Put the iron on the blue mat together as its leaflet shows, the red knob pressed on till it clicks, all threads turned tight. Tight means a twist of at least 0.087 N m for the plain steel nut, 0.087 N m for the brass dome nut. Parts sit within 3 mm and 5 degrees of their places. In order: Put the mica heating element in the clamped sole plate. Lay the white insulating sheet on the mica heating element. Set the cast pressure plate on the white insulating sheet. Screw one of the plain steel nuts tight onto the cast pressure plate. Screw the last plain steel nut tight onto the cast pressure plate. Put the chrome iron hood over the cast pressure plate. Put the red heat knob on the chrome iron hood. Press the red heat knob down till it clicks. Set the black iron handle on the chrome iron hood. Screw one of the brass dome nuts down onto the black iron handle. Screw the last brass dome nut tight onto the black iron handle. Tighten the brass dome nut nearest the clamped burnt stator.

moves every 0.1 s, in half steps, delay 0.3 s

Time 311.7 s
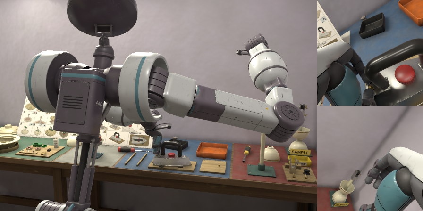C512 R639550660527593526567462564046t522525653i534591655m509591654e610576534 L498656674501600499518498402000t523456634i527429635m509446592e388585673

L501502504501532504500t503487492i503513493m500501496e487462515
L500500506499578502500t503486493i502512494m500500496
L500500508500602500500t503485492i502513493m500500496
L500500508498610499500t503487493i502511494
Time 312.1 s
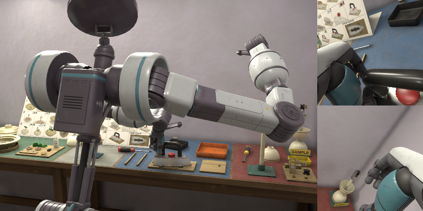C512 R639550660527593526567462564046t522525653i534591655m509591654e610576534 L498656674500600500528500404000t523455633i528430634m509446590e395584674

L500500508498612499500t501494497i501505497m500501500e398444499
L502500509499608498500t499500500i501500500m500500502e413438499
L500500506499572496500t500501500i500499500e446456499
L499500504499524498500i500498500m500500502
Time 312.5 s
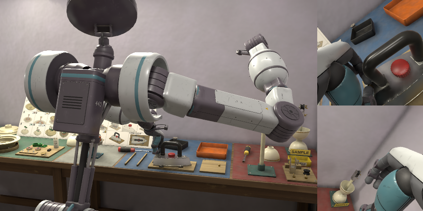C512 R639550660527593526567462564046t522525653i534591655m509591654e610576534 L498656675498600500443499418000t524455633i528431635m509446587e376572676

L500500500499468498500t500502500i500497500
L499500498499422498500t500503500i500497500e545552497
L500502494500398500500t500503499e578560498
L502498494502392501500t501498500i499500501m500499503
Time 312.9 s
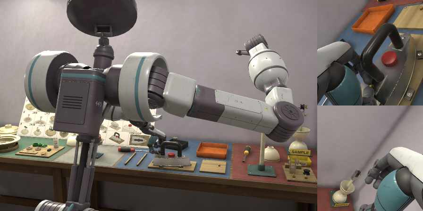C512 R639550660527593526567462564046t522525653i534591655m509591654e610576534 L498656676500600499441499419000t523457634i528429634m509446589e371569675

L502500494503392503500t501494500i499504501e603566491
L500502494503394505500e607552490
L501500496503426505500t501500500i500505500m500500501e580518497
L502500501t501497498i500502499e543490504
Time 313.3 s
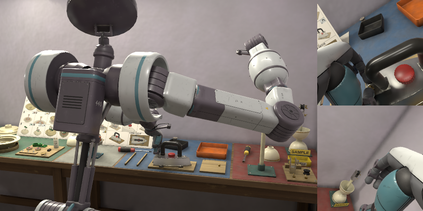C512 R639550660527593526567462564046t522525653i534591655m509591654e610576534 L498656675501600499506499400000t524457634i528428635m509446592e387582674

L501500504501526502500t503486492i503513492m500500498e490464514
L499500504500574500500t504475486i505520486m500501496
L498500506500600500500t504475486i504521485
L500500508500610500500t505473483i503524482m500500496
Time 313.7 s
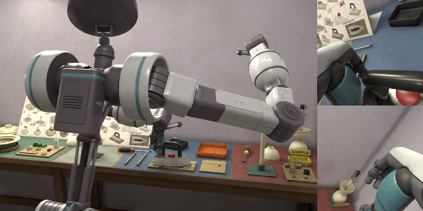C512 R639551660527593526567462564046t522525653i534591655m509591654e610576534 L498656674500600500530500404000t524456633i528431635m509446592e396582674

L498500508498612499500t506470480i506526479m500500496e398444499
L498500508498610499500i506527479m500500496e411438499
L498500508499578498500m500500496e442452498
L496498507499532496500m500500496
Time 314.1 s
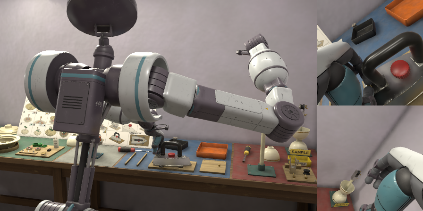C512 R639550660527593526567462564046t522525653i534591655m509591654e610576534 L498656675498600500445499417000t524456634i528431636m509446586e377571676

hold
Lm500500496
L500500500500500500500
hold
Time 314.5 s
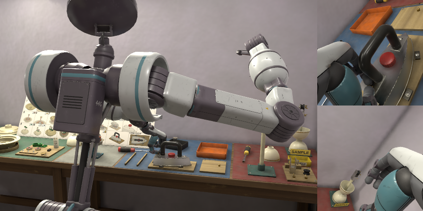C512 R639550660527593526567462564046t522525653i534591655m509591654e610576534 L499656675500600500426500433000t524455634i528432636m509446582e370565676

Lm500498499
hold
hold
L500500500
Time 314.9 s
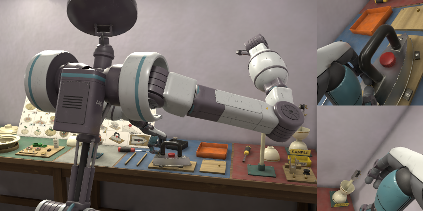C512 R639550660527593526567462564046t522525653i534591655m509591654e610576534 L499656675500600500426500433000t524455634i528431636m509445579e370565676

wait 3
L499500502500498500500t503481489i504518488
L496500505500490500500t500497498i500503498
L496500505500454500500t500501500i500499500e521528498
L495502503500414500500e554550499
L499502498500396500500t500501500i500498500
